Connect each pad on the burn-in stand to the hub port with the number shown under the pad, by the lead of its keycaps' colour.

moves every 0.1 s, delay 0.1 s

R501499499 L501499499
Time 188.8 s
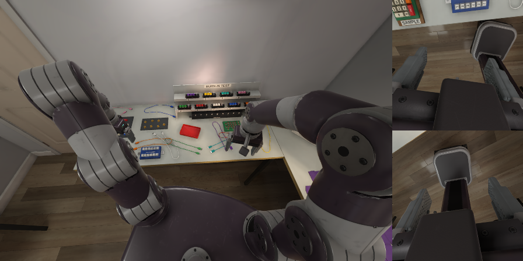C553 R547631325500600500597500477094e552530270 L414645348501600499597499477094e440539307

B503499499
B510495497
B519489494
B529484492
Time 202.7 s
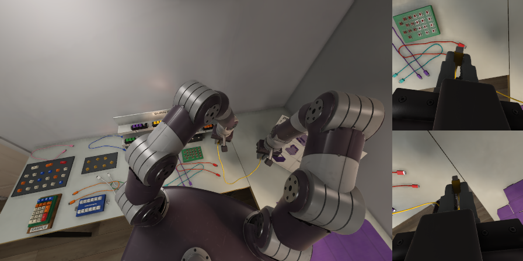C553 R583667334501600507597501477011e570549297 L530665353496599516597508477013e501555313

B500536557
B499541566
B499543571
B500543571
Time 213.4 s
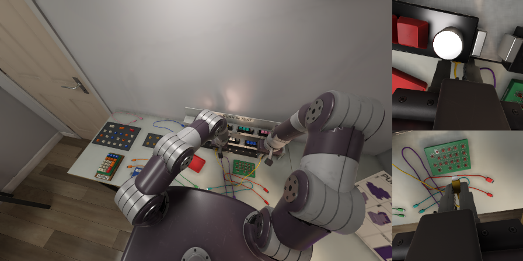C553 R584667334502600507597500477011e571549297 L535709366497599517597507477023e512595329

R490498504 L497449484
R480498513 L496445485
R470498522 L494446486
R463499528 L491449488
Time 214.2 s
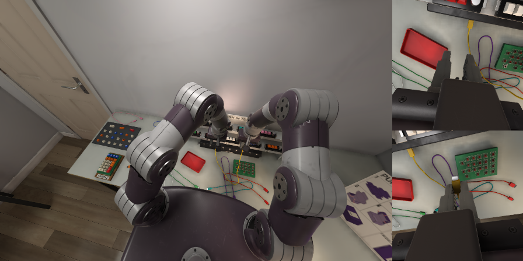C553 R562666351502600506597499476011e559552305 L525672358498599517597506476023e501559318

R459499532 L442493501496500499500
R462500532 L442494501497500500500
R470506532 L441494500497499500500
R481512529 L444494500497499499500
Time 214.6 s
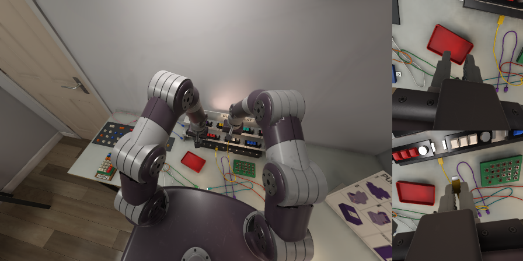C553 R546666365502600506597499476011e550558311 L502669358501599511597502476023e487552320

R492518526 L453495500497500500500
R500521521 L464496500498500500500
R504516515 L480498499
R504510509
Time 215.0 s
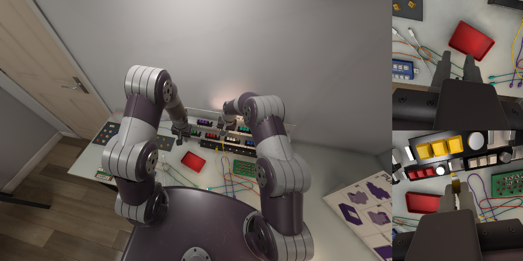C553 R543674375502600506597500476011e547569319 L484667359503600508597499476023e475549321

R503504503
R501501500501500500500
hold
hold
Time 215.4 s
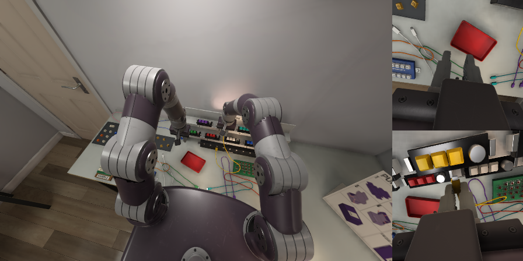C553 R543676377502600507597500476011e547572321 L483667359502600508597500477023e473549321

hold
R501499499
R502499499
R502499499 L501499499
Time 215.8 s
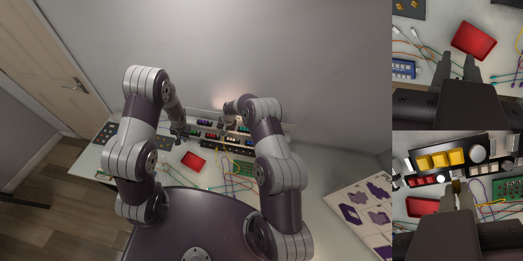C553 R544676377502600507597500476011e547572321 L483667359502600508597500477023e473549321

hold
R501499499
hold
hold
R500498502
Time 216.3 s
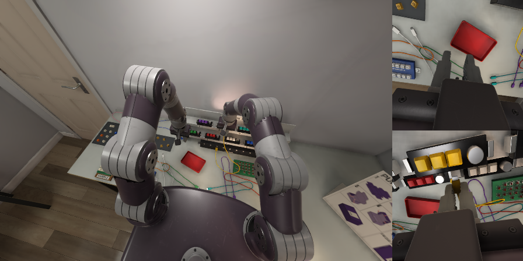C553 R544676377502600507597500476011e548572321 L483667359502600508597500477023e473549321

R500498504
R500499504
R501499503
R501499503
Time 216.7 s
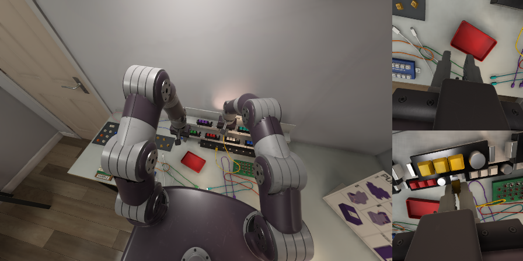C553 R544676379502600507597500476011e548573322 L483667359502600508597500477023e473549321

R501499504
R501499505501500500500
R502498507
R503498509
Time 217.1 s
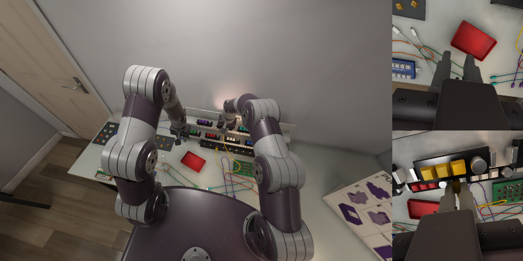C553 R544676381501600507597500477011e548575323 L483667359502600508597500477023e474549321

R503498510503501500500
R504499512504501499500
R505499514
R505499515
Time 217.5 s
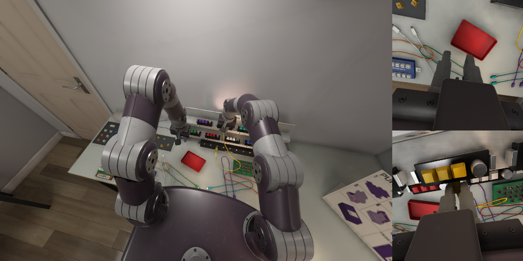C553 R545676383502600507597500476011e549577325 L483667360502600508597500477023e474549323

R504499514
R503499509
R502498503503501500500 L502501503
R501498499501500500500
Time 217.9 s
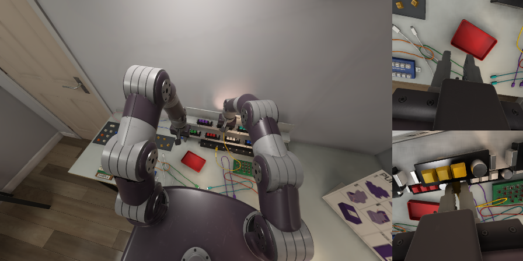C553 R545676383502600507597500476011e549577325 L483667360502600508597500477023e474549323

R501498497
hold
R501498497501501500500
hold
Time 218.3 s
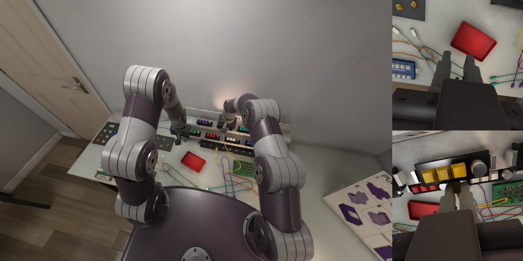C553 R545676381502600508597500477011e548575322 L483667359502600508597500477023e474549321

hold
R501498498
R501499499500500500510
hold
hold
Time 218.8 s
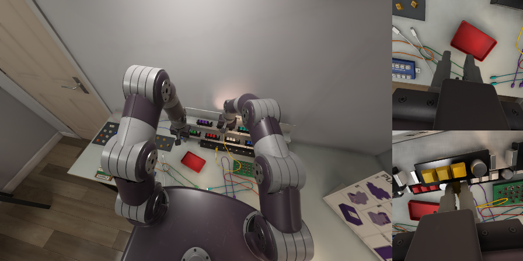C553 R545676381501600508597501476013e548575322 L483667359502600508597500477023e474549321

hold
R500498498
R499493494
R497487487
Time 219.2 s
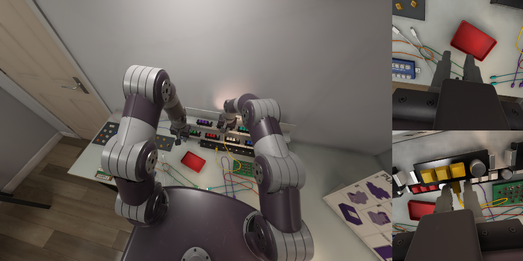C553 R545676381501600508597501476021e548575322 L483667359502600508597500477023e473549321

R495479476
R493475467
R491477458
R490483453
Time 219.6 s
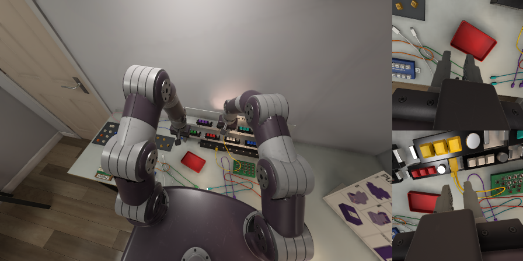C553 R542668372501600509597501476021e547564316 L483667359502600508597500477023e473549321

R491490457
R493495466
R496498481
R499500493
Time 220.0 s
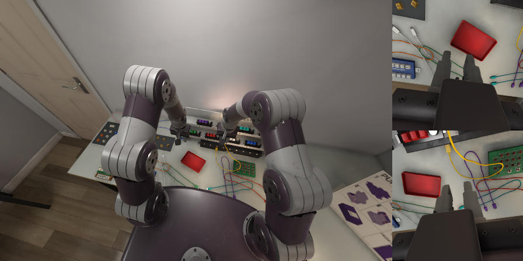C553 R538663356501600509597501476021e545553306 L483667359502600508597500477023e474549322

hold
hold
hold
hold
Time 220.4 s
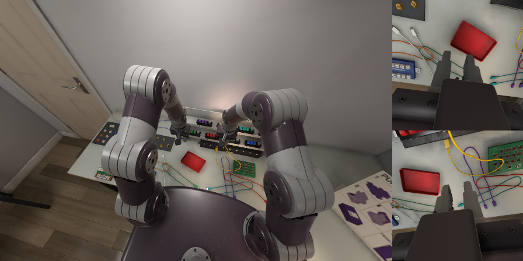C553 R538664354501600508597501476021e544553305 L483667359502600508597500477023e473549321

hold
R500499499
hold
hold
R500499498 B499503501
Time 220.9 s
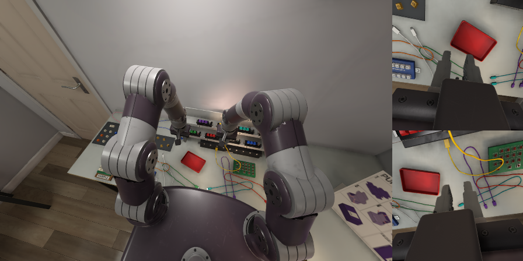C553 R538664354501600508597501476021e544553305 L483667359502600508597500477023e473549321

B497510503
B493522507
R496499499500500499500 B490534511
B487544514
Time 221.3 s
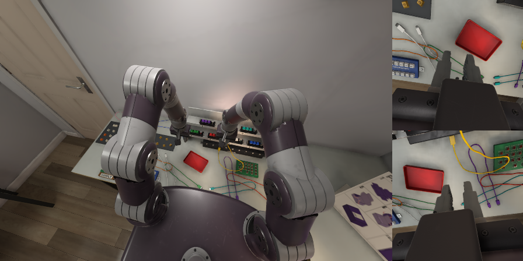C553 R537664354501600508597501476021e544553305 L482667359501600508597501476023e473549321

B484552516
B483557517
B481562519
B481562520
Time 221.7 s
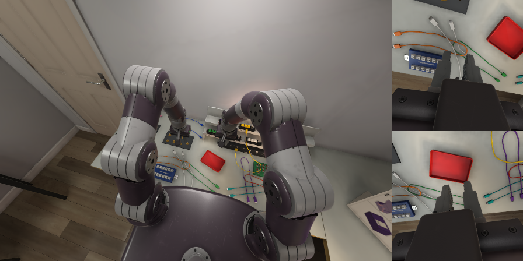C553 R538664354502600508597500476021e548553305 L483667359502600508597500477023e477549321

R500499499 B481562520
B482560519
B483555517
B485547515
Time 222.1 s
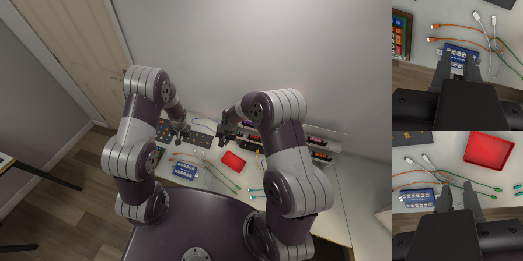C553 R538664354502600508597500476021e548553305 L483667359502600508597500477023e478549321

B489537512
B492527509
B495515505
hold
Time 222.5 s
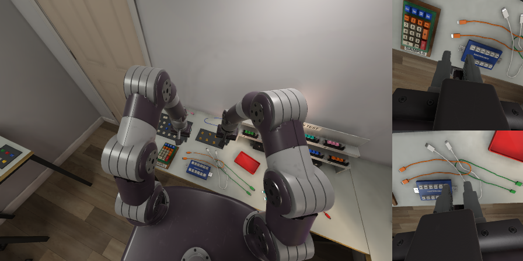C553 R539664354502600508597500476021e547553306 L485667359502600508597500476023e477549322

hold
L495499500500492500500 B500500500
L486500501500483500500
L476501502500474500500
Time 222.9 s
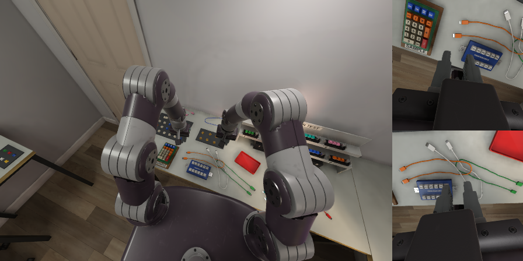C553 R538664354501600508597500476021e543553306 L481667360501600508599500484023e472549321

R496499499500499500500 L472502502499469500500
R492503501500492500500 L472502503499466500500
R484508504500484500500 L473501503499465500500
R475512507500475500500 L472501503500465500500
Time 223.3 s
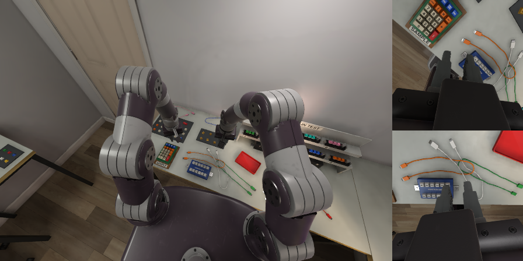C553 R536665355501600508599500484021e544554306 L471668361498600506595500530023e468550323

R468515509500469500500 L471501504500464500500
R463516509501466500500 L471502503499464500500
R462517509501465500500 L471502503499465500500
R462517510500464500500 L472501503500464500500
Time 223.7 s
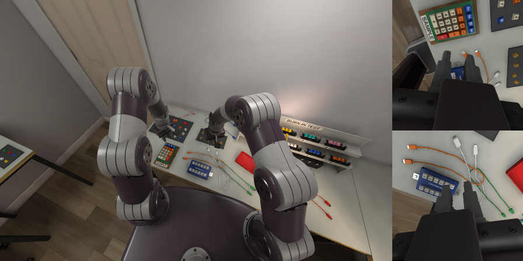C553 R521671359498600508596499529021e537560310 L459669363496600503567500574023e462552325

R464517510500464501500 L473501503500465500500
R466520509500464501500 L473501503500464499500
R469523508501465501500 L473501503500465499500
R472528506501465500500 L473501502500465500500
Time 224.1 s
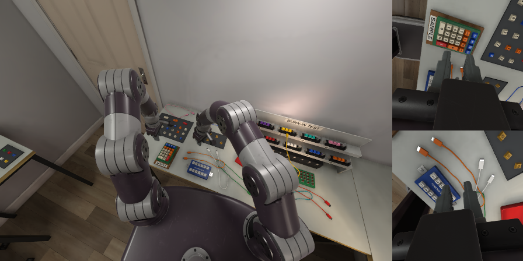C553 R506680363495600505568500573021e528571315 L447670365496600500520500598023e455554327

R474531506501465500500 L473501503501465500500
R477533506500465501500 L473501503501465500500
R479532505500466501500 L475501503500467500500
R483526504501472501500 L479500502500472500500
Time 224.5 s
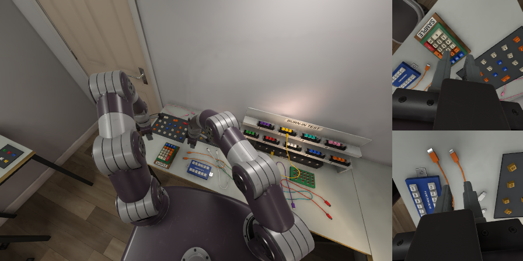C553 R496693366494600502523500597021e522586319 L435671367497600499469500595023e448556328

R487520503501479501500 L484500501501479500500
R493510502501488501500 L492499500501489500500
R498503499
L501498499500500501500
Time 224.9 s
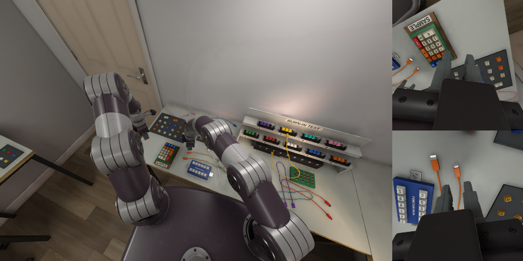C553 R491701368493600500497499600021e519598320 L429672368498600498445500584023e444558329

R501499499
L501499499500500500500
hold
R501499499
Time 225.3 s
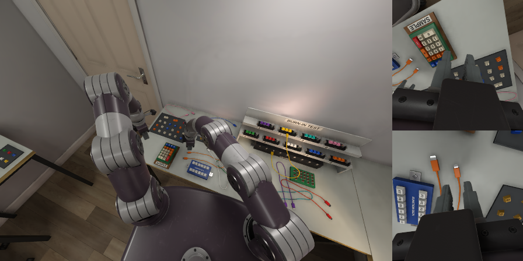C553 R490701368493600501497499600021e519598320 L429671368498600498446500584023e443558329

hold
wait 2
R502499499
hold
hold
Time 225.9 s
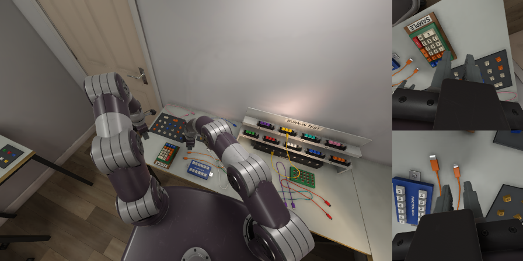C553 R491701368493600501497499600021e519598321 L429671368498600498446500584023e443558329

L501498498
hold
R501507499
R501521499 L501499499
R501531499
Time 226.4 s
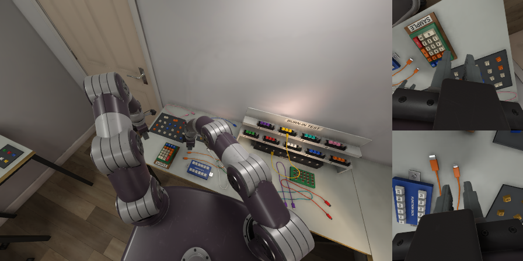C553 R491702368493600501497499600021e519599321 L429671368498600498446500584023e443558329

R501534499
R501530499
R501521499
R500512499
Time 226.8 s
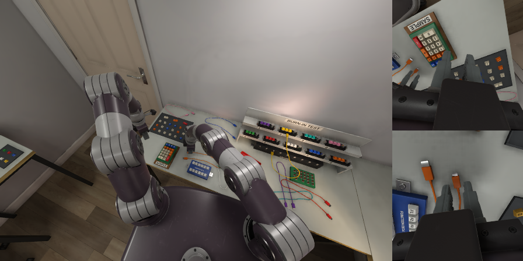C553 R491716368493600500497500600021e519612321 L429671368498600498446500584023e444558329

R500508499
R500505499
hold
R501502499
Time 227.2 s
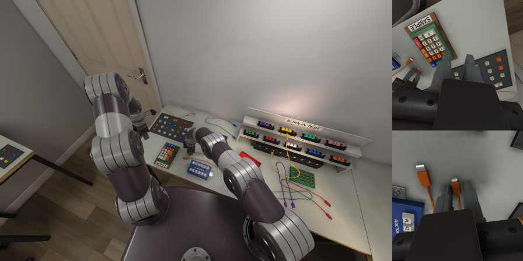C553 R491719368493600500497499600021e519617321 L429671368498600498446500584023e443558329

R501502499500500500479
hold
L501499499
hold
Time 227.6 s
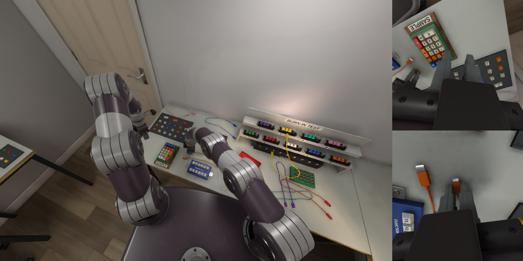C553 R491719368493600500497500600011e519617321 L429671368498600498446500584023e444558329

hold
hold
R501490499 L502499499
R502477500 L504499498
R507465502 L513501496500503501500
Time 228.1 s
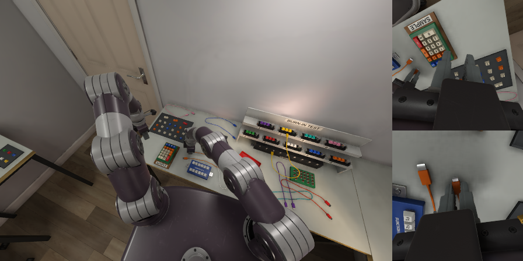C553 R491717368493600501497499600011e519616321 L430671368498600498446500584023e444558329

R514463502 L524504493500507501500
R526466507500500499500 L536508491499510501500
R538472512 L545512489499512502500
R546477515 L549513488499513502500
